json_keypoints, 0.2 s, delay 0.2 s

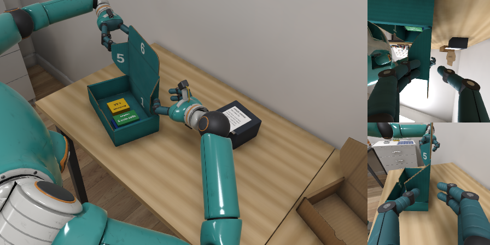R 490 3 170, 12 92 -38, 99 -10 6, 34, tips 0 -27 146, 12 25 147, -12 25 147. L 530 303 170, -14 -95 -27, 99 -13 -3, 34, tips 0 26 145, 12 -25 147, -12 -25 147. Base. Camera 68 -528 768, 48 51 -71, 78 -62 8
{"right": {"points": [475.7, -107.3, 215.4, 463.1, 5.8, 168.5, 517.0, 0.2, 171.9], "thumb": [0.0, -26.5, 145.8], "index": [11.5, 24.7, 146.7], "middle": [-11.5, 25.0, 146.8]}, "left": {"points": [546.0, 417.7, 202.3, 556.5, 299.7, 169.0, 502.8, 307.0, 170.3], "thumb": [0.0, 26.2, 145.4], "index": [11.5, -25.0, 146.5], "middle": [-11.5, -25.2, 146.6]}, "base": [0.0, 0.0, 0.000]}

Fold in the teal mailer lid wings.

{"right": {"points": [470.0, -68.0, 215.1, 457.9, 45.2, 168.3, 512.0, 39.3, 171.9], "thumb": [0.0, -26.6, 145.9], "index": [11.5, 25.0, 146.8], "middle": [-11.5, 25.3, 146.8]}, "left": {"points": [531.1, 382.9, 203.0, 542.0, 264.9, 169.8, 488.0, 272.1, 171.2], "thumb": [0.0, 26.1, 145.4], "index": [11.5, -25.5, 146.7], "middle": [-11.5, -25.4, 147.3]}, "base": [-0.1, 0.2, 0.000]}
